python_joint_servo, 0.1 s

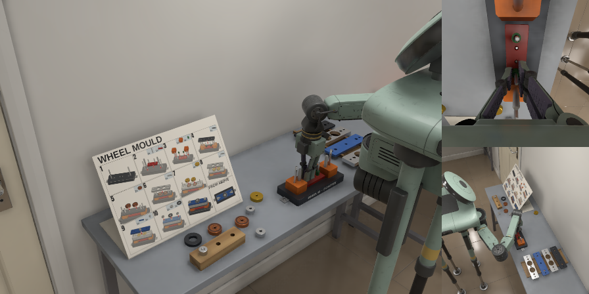R joints 85 101 -80 139 -75 88 145, 525 -72 64, 0 0 -100, -100 -1 0, 11. Torso joints 618. Base. Camera -223 896 865, 67 -54 -50, -62 -78 0
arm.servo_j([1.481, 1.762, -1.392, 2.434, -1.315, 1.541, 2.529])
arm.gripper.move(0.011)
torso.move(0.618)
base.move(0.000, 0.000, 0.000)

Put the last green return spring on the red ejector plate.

arm.servo_j([1.481, 1.756, -1.410, 2.439, -1.333, 1.532, 2.532])
arm.gripper.move(0.007)
